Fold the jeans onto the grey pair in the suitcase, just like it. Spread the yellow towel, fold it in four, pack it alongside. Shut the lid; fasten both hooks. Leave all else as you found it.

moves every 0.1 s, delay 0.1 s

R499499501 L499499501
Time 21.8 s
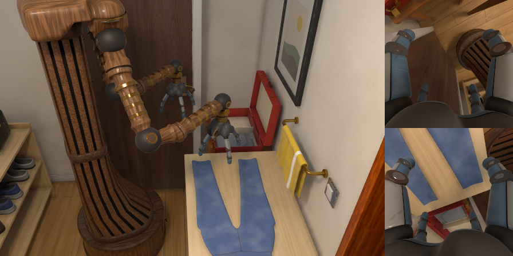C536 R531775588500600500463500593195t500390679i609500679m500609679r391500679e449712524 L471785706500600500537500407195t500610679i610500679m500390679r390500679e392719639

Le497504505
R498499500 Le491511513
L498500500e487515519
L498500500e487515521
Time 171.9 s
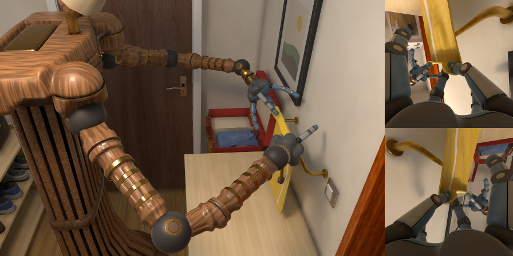C536 R594709509544544578442448562000t500495681i616500677m500512682r384500677e480688391 L591708570550544425553553566000t500509681i615500677m500492683r385500677e464687673

hold
hold
hold
hold
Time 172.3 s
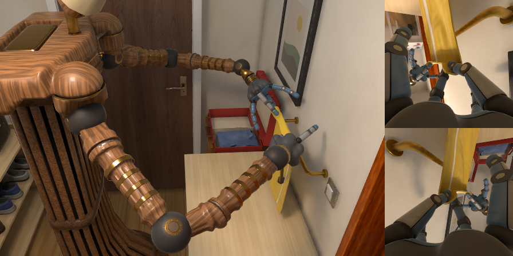C536 R594709509544544578442448562000t500495681i616500677m500512682r384500677e480688391 L591708570550544425553553566000t500509681i615500677m500492683r385500677e464687673

hold
hold
hold
hold
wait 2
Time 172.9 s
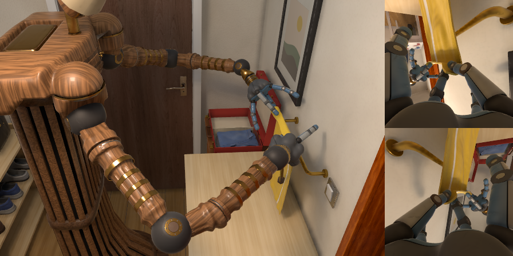C536 R594709509544544578442448562000t500495681i616500677m500512682r384500677e480688391 L591708570550544425553553566000t500509681i615500677m500492683r385500677e464687673

hold
hold
hold
R499504500 L499504500
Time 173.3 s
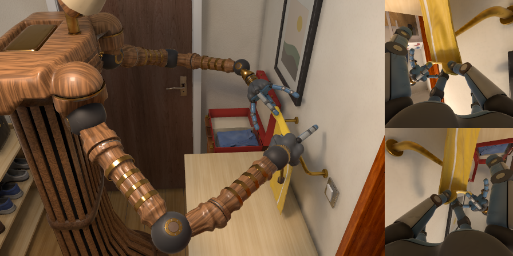C536 R594709509544544578442448562000t500495681i616500677m500512682r384500677e480688391 L591708570550544425553553566000t500509681i615500677m500492683r385500677e464687673

R500510500 L499510501501500500500
R500516500501500500500 L500516501
R500520499 L499520501
R496521499500500501500 L496522500500500501500
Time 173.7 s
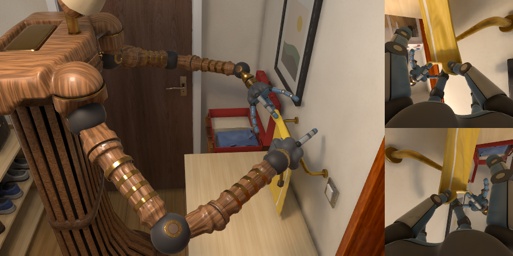C536 R595715510544544579442447562000t500495681i616500677m500512682r384500677e480691392 L592714570550544426553552567000t500509681i615500677m500492683r385500677e464689672

R491519499500500503500 L492519500500500502500
R486515499499500504500 L485516500500500503500e495509499
R481513499499500504500 L480513499500500504500e492507502
R479513498500500504500 L479512499500500505500e493504502
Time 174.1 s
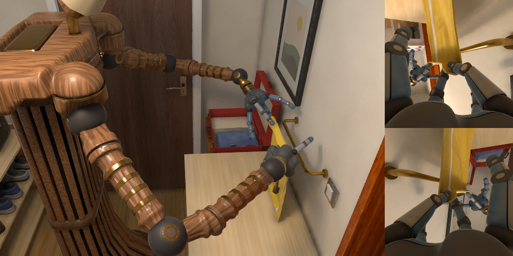C536 R591723509541546579444445562000t500495681i616500677m500512682r384500677e478695392 L588723570548546425551555567000t500509681i615500677m500492683r385500677e461693671

R480514498500500505500 L480514500501500505500e494503502
R481515499499500505500 L482515499500500505500
R482515499499500505500 L483515499500500505500
R482515499500500505500 L482515500500501505500
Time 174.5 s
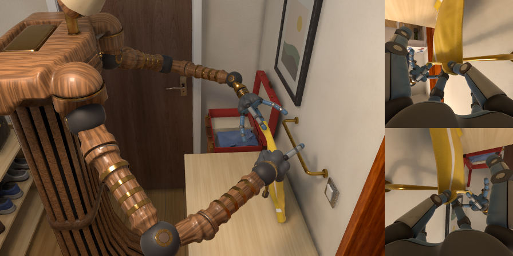C536 R582730509538549578448441562000t500495681i616500677m500512682r384500677e473697390 L579730570545549426546558567000t500509681i615500677m500492683r385500677e456695673

R482515498500499505500 L481515500500501505500
R482515499499499505500 L481516499500500505500
R482515499499500505500e494507500 L482515499500500505500
R482516498500500505500 L482515499500500505500
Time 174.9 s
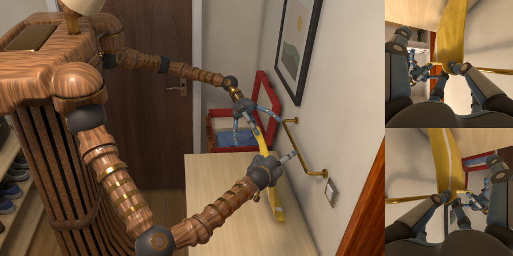C536 R575737509534552578453438562000t500496681i616500677m500512682r384500677e469699388 L572737569541552425542562566000t500509681i615500677m501492683r385500677e452697674

R482516499500500505500 L483515500500500505500
R482516499499500505500 L482516500500501505500
R482516499499499505500 L482516499500501505500
R482515499500499504500 L482516499500500504500
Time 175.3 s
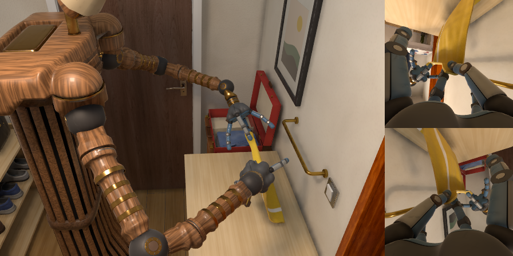C536 R567745508531555578458434563000t500496681i616500677m500512682r384500677e465702387 L564745569537555425537565566000t500509681i615500677m501492683r385500677e448699675

R482515498500500504500 L482515500500500504500
R482515498499500505500 L482515500500500505500
R482516499499500505500 L482515499500500505500
R482516499500500505500 L482516499500500505500
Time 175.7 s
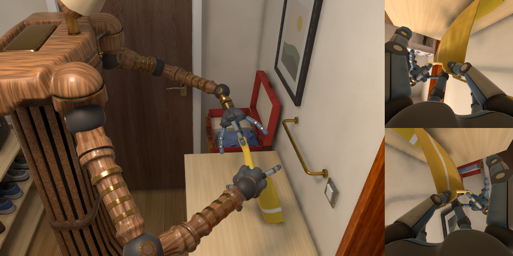C536 R559752508527557578462432563000t500496681i616500677m500512682r384500677e461705386 L556752569533557425533568566000t500509681i615500677m501492683r385500677e444701676

R482516499500499505500 L483516500500500505500
R482516499499499504500 L483516500500501504500
R482516499499500504500 L482515500500501504500
R483515498500500505500 L482516499500500505500
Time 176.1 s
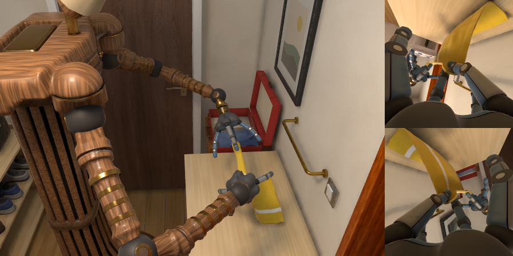C536 R552760508523559578467430563000t500496681i616500677m500512682r384500677e457707386 L549760569529559425528570566000t500508681i615500677m501492683r385500677e441703676

R483516498500500505500 L482516499500500505500e494507497
R482516499499500505500 L483516500500500505500
R482516499499500504500 L483516500500500504500
R483516498500500504500 L482516500500500504500
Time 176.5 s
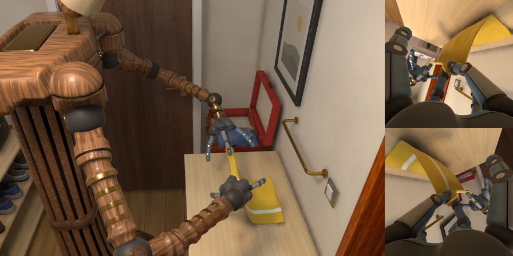C536 R544768507518560578472428563000t500496681i616500677m500512682r384500677e453709385 L541767568525561425523572565000t500508681i615500677m501492683r385500677e437705676

R482516499500500505500e493508502 L482516499500500505500
R482516499499500505500e494507502 L483515500500500505500
R482516499499499505500 L483516500500500505500
R482516499500499504500 L482516499500501505500
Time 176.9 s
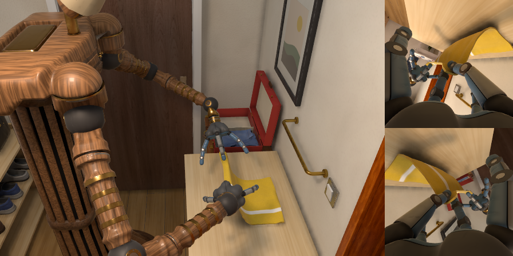C536 R537775507514562577477426563000t500496681i616500677m500512682r384500677e449712385 L534775568521562424518574565000t500508681i615500677m501492683r385500677e433708676

R482516498500500504500 L482516499500501504500
R483515498499500505500 L482515500500500504500
R482515499499500505500 L482515499500500504500
R482516499499500504500 L483516499500500504500
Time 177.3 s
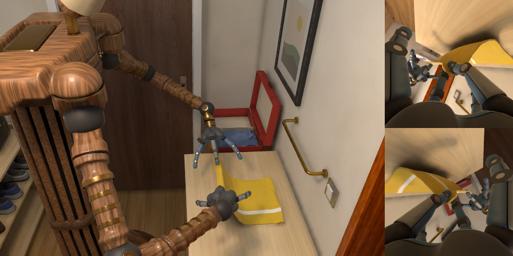C536 R529783507510563577482425563000t500495681i616500677m500512682r384500677e446714385 L526782568517563424513575565000t500508681i615500677m501492683r385500677e430709676

R482516498500500504500 L482516500501500504500e495506497
R482516498500500504500 L482515500501500504500
R482515499499499504500 L482515499500500504500
R482515499499499504500 L482516499500500504500
